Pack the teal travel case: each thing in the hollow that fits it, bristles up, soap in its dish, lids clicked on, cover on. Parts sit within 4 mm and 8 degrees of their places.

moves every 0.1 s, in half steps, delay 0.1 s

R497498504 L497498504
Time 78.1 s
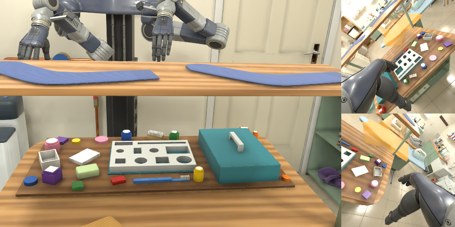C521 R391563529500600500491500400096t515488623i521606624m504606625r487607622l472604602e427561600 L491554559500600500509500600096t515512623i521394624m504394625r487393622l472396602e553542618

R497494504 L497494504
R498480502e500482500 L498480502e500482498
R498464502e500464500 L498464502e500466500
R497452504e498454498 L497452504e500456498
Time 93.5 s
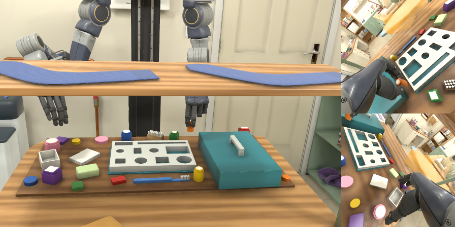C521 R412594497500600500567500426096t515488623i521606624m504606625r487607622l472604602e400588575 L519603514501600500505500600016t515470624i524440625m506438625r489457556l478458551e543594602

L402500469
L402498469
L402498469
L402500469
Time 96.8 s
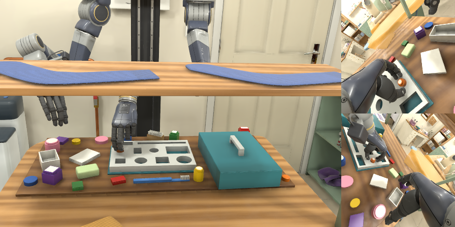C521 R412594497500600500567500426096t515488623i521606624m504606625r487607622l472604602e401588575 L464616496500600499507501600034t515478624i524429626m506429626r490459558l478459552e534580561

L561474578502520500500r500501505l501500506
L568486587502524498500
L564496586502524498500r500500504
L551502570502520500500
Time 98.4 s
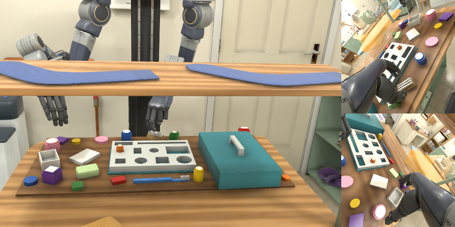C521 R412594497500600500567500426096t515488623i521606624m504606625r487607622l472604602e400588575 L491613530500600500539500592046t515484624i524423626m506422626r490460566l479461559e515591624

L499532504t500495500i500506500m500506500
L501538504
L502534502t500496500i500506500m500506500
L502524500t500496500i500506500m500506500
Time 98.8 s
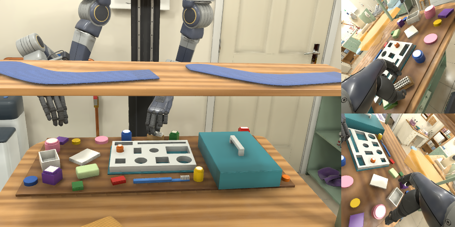C521 R412594497500600500567500426096t515488623i521606624m504606625r487607622l472604602e400588575 L491619531500600500539500592038t515480624i524427626m506427626r490460566l479461559e513590627

L502512500i500506500m500506500
Lt499496500i500506500m500506500
Lt499496500i500506500m500506500
Lt500496500i500506500m500506500
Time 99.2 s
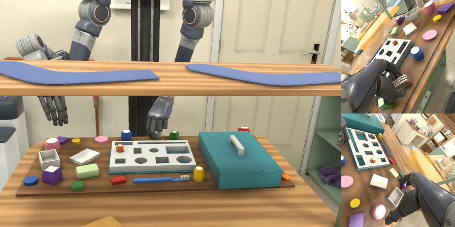C521 R412594497500600500567500426096t515488623i521606624m504606625r487607622l472604602e400588575 L491623530500600500539500592027t515477624i524434626m506434626r490460566l479461559e512590628

Lt500496500i500506499m500506499
Lt500499500i499502499m500501499
Lt501492498i499504498m500503498r500500499l500500499
L502498502t501485496i498506498m500505497r500500497l500500497
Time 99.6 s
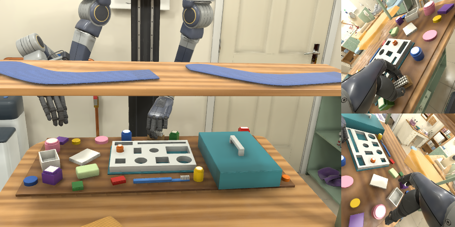C521 R412594497500600500567500426096t515488623i521606624m504606625r487607622l472604602e400588575 L491623530500600500539500592021t515475625i524439626m506439626r490460566l479461559e512590628

L500494502t502481495i499508498m500508497
L498480500r500500497
L494468497500496500500i499509497m500509497r500500497l501499498
L486464487500490500500l501499498e522514465
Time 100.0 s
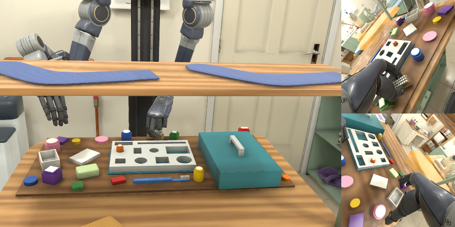C521 R412594497500600500567500426096t515488623i521606624m504606625r487607622l472604602e400588575 L491621530500600500539500592019t515473624i524439626m506439625r490460563l479460557e513590627

L475468479500486500500r500500497l501499498e527516452
L472476477500484500500r500499497l500500498e506510456
L466486474500480500500e456496472
L459490470500476500500r500499497l500500498e418482483
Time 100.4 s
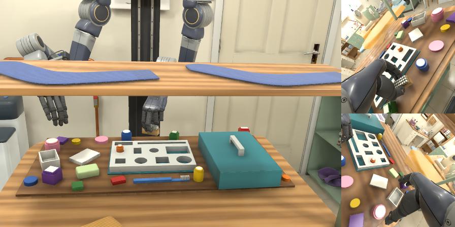C521 R412594497500600500567500426096t515488623i521606624m504606625r487607622l472604602e400588575 L486614526500600500530500596019t515473624i524440625m507439625r490460560l479459554e516593619

L450490463498474500500e401468485
L445494456498470500500e400460480
L445498456498468500500r500499499l500499499
L448500458498470500500
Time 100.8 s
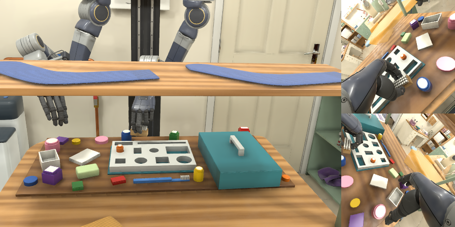C521 R412594497500600500567500426096t515488623i521606624m504606625r487607622l472604602e400588575 L475613518500600501509499600019t515473624i524440625m507439625r490459557l478459552e496586615

L457502466498476502500
L468506476498482502500r500498499
L480506486498490500500
L492502497500496500500
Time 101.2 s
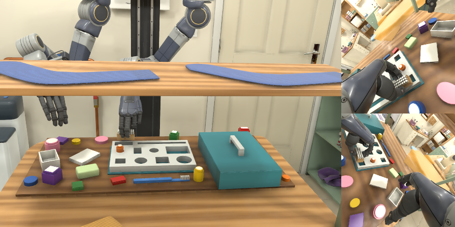C521 R412594497500600500567500426096t515488623i521606624m504606625r487607622l472604602e400588575 L465613509500600500490500600019t515473624i524440625m507439626r490458556l478458551e483579610

hold
hold
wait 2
L504500503
L504502503
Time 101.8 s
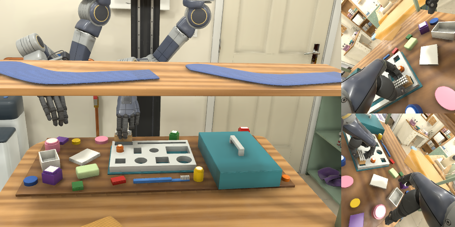C521 R412594497500600500567500426096t515488623i521606624m504606625r487607622l472604602e401588575 L464614509500600500488500599019t515473624i524440625m507439626r490457556l478458551e482578609

hold
hold
hold
L502504500500498500500
L503512496500496498500
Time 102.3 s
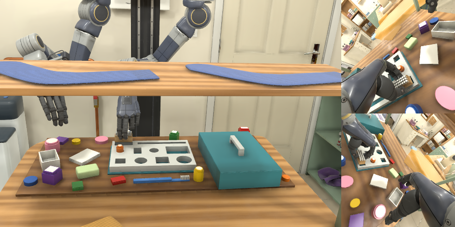C521 R412594497500600500567500426096t515488623i521606624m504606625r487607622l472604602e401588575 L464614509500600500489500599019t515473624i524440625m507439626r490457556l478458551e482578609

L503516496
L502516500
L504512503
hold
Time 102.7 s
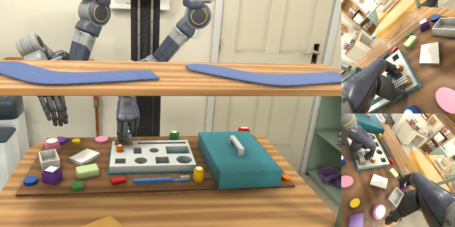C521 R412594497500600500567500426096t515488623i521606624m504606625r487607622l472604602e400588575 L465618508501600500487500599019t515473624i524440625m507439626r490457556l478458551e482578609

hold
hold
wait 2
L500496502
hold
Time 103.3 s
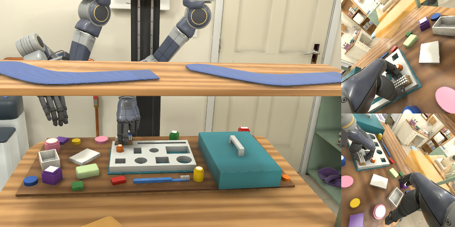C521 R412594497500600500567500426096t515488623i521606624m504606625r487607622l472604602e401588575 L465618508501600500487500599019t515473624i524439625m507439626r490457556l478458551e483579609

hold
hold
L504506503t501491498i499504499m499504498
L504510503t501500500i500501500m500501500
L502506502t500502500i500498500m500498500
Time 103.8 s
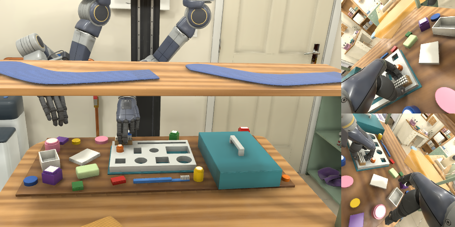C521 R412594497500600500567500426096t515488623i521606624m504606625r487607622l472604602e401588575 L465619508501600500487500599019t515473624i524439625m507439626r490457556l478458551e483579609

Lt500503500i500497500m500497500
L502492502t500503500i500496500m500496500
L502482502t500505500i500492500m500491500r500501502l500500501
L502462502t500502500i500493500r500504503l500501504e491492494
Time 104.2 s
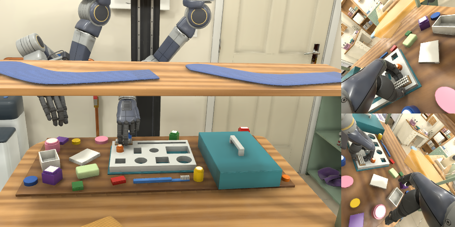C521 R412594497500600500567500426096t515488623i521606624m504606625r487607622l472604602e401588575 L465619508501600500487500599025t515477624i524436626m507436626r490457556l478458551e483579609

L502440502t500500499r500501505l500501503e483486491
L502422502t500498500m499499500r500501503l501502505e473476489
L502414502t500499500i499499500r499499505l501500503e466470486
L502422502r500501505l500500503e470470487
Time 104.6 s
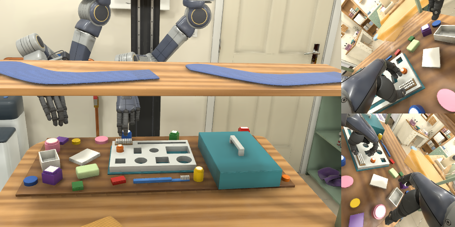C521 R412594497500600500567500426096t515488623i521606624m504606625r487607622l472604602e401588575 L465604508501600500487500599034t515478624i524429626m506429626r490459560l478460556e477574607

L502440502r500501505l500500502e476476488
L502466500r500500502
Lr500500501
L502498502l501501501
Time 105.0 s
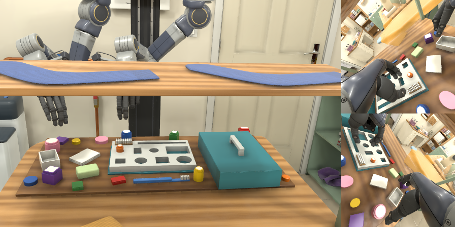C521 R412594497500600500567500426096t515488623i521606624m504606625r487607622l472604602e400588575 L465594508501600500487500599034t515478624i523429626m506429626r490460565l478460558e474571606

hold
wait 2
L541500509486502502500
L582498517471506501500
L600494520464508500500e603578551
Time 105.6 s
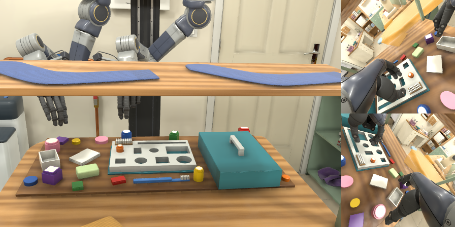C521 R412594497500600500567500426096t515488623i521606624m504606625r487607622l472604602e400588575 L468594508501600496487504599034t515478624i523429626m506429626r490460566l479461559e476573608

L594494519465506500500e625576542
L571494513473504501500e609554527
L545496508484504501500
L533500508488502500500
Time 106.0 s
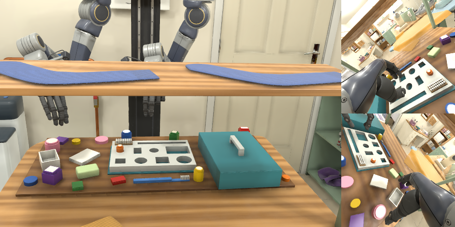C521 R412594497500600500567500426096t515488623i521606624m504606625r487607622l472604602e401588575 L487593510500596472492528596034t515478624i523429626m506429626r490460566l479461559e501588617

L531500508488502500500
L533498508488502500500e572514509
L537496509488502500500e534502526
L539496509486504502500e493488552
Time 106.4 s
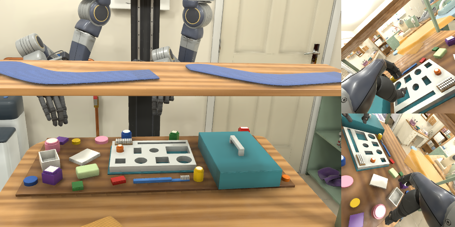C521 R412594497500600500567500426096t515488623i521606624m504606625r487607622l472604602e400588575 L494593511499593463494537593034t515478624i523429626m506429626r490460566l479461559e517593619

L543500510484504499500e472478564
L547502510484502499500
L551500511482502499500
L561500513478504500500
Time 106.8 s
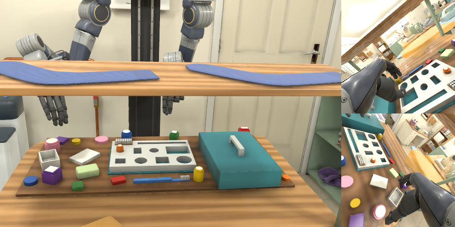C521 R412594497500600500567500426096t515488623i521606624m504606625r487607622l472604602e400588575 L502592512497588452496548588034t515478624i523429626m506429626r490460566l479461559e514589631

L569500512476506500500
L571500513476504500500
L563500511478502500500
L557500510480502500500
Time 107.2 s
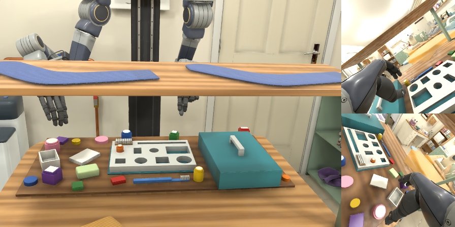C521 R412594497500600500567500426096t515488623i521606624m504606625r487607622l472604602e400588575 L517591514495577436500564577034t515478624i523429626m506429626r490460566l479461559e522585643

L553500511482502501500
L553500511482504501500
L553500509482504499500
L552500507482502499500
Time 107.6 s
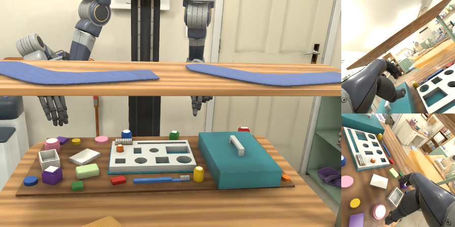C521 R412594497500600500567500426096t515488623i521606624m504606625r487607622l472604602e400588575 L527591515493568427501573568034t515478624i523429626m506429626r490460566l479461559e538582647

L552498507482502501500
L565498509476504500500e598454497
L583500513467504500500e595450490
L591500514464506500500
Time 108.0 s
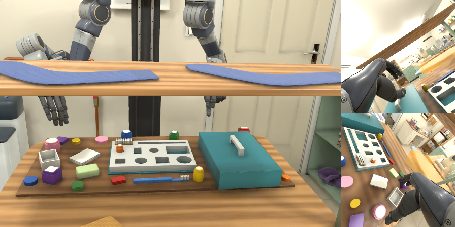C521 R412594497500600500567500426096t515488623i521606624m504606625r487607622l472604602e401588575 L540590516491556418503583556034t515478624i523429626m506429626r490460566l479461559e562573648

L591498514464506500500
L559496510476506500500
L521498506490502500500
hold
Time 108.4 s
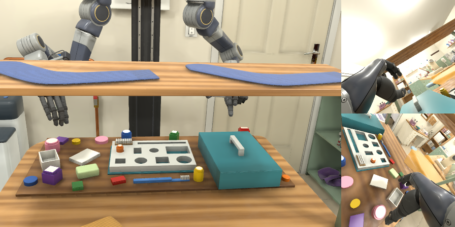C521 R412594497500600500567500426096t515488623i521606624m504606625r487607622l472604602e400588575 L558590518486535407505594535034t515478624i523429626m506429626r490460566l479461559e576566643

hold
hold
hold
hold
